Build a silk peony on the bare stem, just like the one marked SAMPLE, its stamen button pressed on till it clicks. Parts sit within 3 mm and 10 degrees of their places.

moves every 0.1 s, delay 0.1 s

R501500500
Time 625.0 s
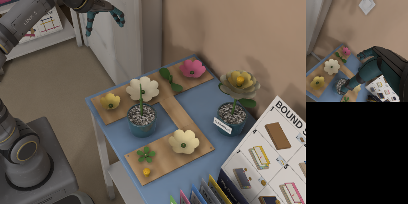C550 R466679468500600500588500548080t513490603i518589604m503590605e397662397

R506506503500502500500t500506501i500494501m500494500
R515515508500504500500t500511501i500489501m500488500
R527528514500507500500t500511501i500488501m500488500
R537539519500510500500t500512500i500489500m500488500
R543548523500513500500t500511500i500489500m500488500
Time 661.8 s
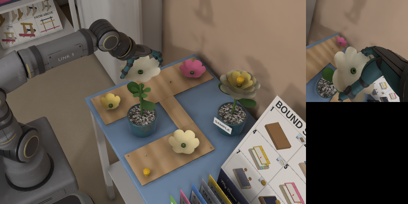C550 R491706448500600501585499552080t512478597i518600598m503597600e403663391

R501515495
hold
hold
hold
hold
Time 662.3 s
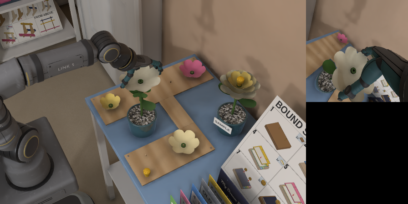C550 R491710446500600501585500552080t514479596i518600598m504597600e403663390

R500502500502500501500
R500504500504500502500
R500506500
R501508500t498501501
R501513500
R501518500
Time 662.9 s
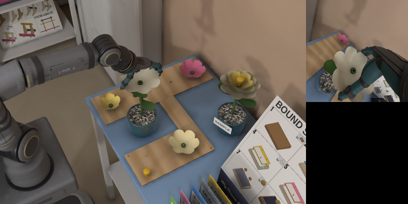C550 R491713446498600504585499552080t513479597i518600598m504597600e403663389

R500520500
R501518500
R501512500
hold
Rt501500500i499497501
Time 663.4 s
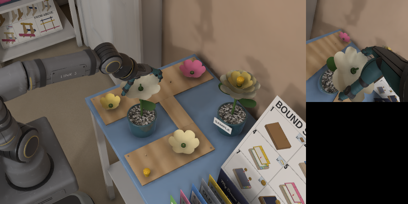C550 R491719446498600504585500552080t512479597i518600598m504597600e404663390

hold
hold
R500500500i499499501m500499501
Rt499500500i500500501m500501500
Rt498499499i500501499m500501499
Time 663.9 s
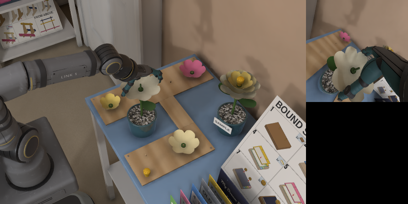C550 R491719446498600504585499552080t513478597i518601597m504598600e404663390

Rt498498499i500501499m500502499
R501500500t500497498i500502498m500502498
Rt500497498i500503498m500503498
Rt501494495i500505496m500507495
Rt500496496m500507495
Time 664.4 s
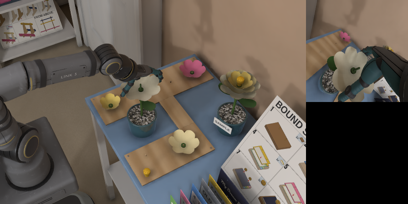C550 R491719446498600504585499552080t512475595i518604595m503601598e404663390

hold
hold
R501496500
R501488500t500500501m500501500
R501481500
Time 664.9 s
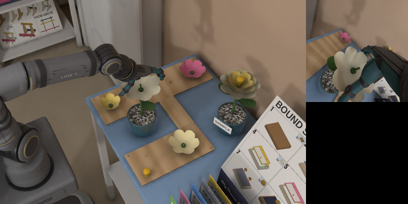C550 R491718446498600504585499552080t512471591i518607592m503607593e403663390

R500479500
R501482500
hold
R501495500
hold
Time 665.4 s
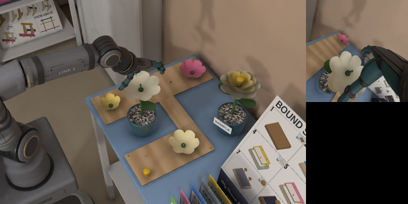C550 R491712446498600504585499552080t512471592i518607592m503608593e403663390

hold
R508495495500496500500t500502502i500496503m500497503
R517491489500492500500t500508505i500494504m500495504
R532492480500487500500t500510506i500494504m500494504
R542498473499483500500t500507505i500495504m500494504
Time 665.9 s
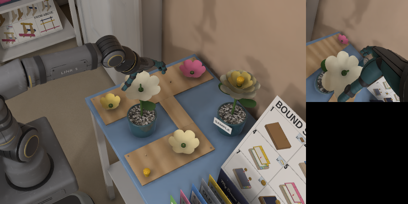C550 R497710442497600504580500560080t512479597i518602596m503603597e406663392

R545504471499482499500t501500500i500496503m500494504
R544508473499482497500t500498499i500496503
R541515476500481496500t500499499
R541528477500480497500t500503502
R538543477501479498500t500502501i500497501m500499500
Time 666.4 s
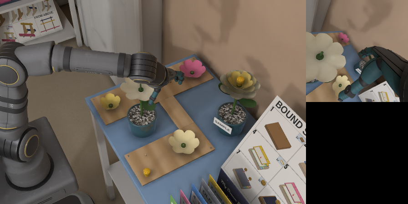C550 R514716432498600501562500579080t513480598i518597600m503598601e421666419

R533554479501478499500t500499500i499500500m500500499
R526559482501478499500t500501501m500501500
R520561486500478499500i500501499m500501500
R514562490500478499500
R510562494500479498500t500501500e536530500
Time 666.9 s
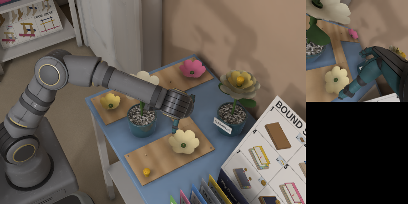C550 R523737426498600501538500593080t513481599i518597599m503598601e442678422

R506558496500481498500
R503548498500484499500
R501534499499488499500
hold
R500508499
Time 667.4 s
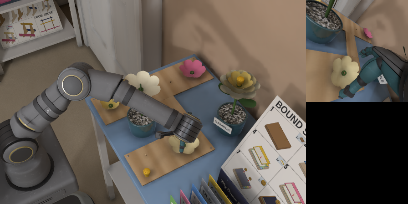C550 R524755425500600500517500599080t513482599i518597599m503598601e452687422

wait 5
R500499500
hold
hold
R500508501
R500516501
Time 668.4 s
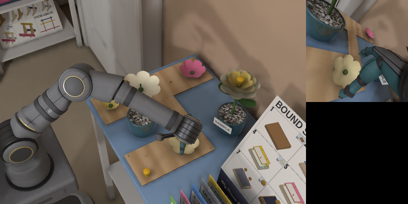C550 R524756425500600500517500599080t513482599i518597599m503598601e452687422

R500520501
R500518500
R500512500
hold
hold
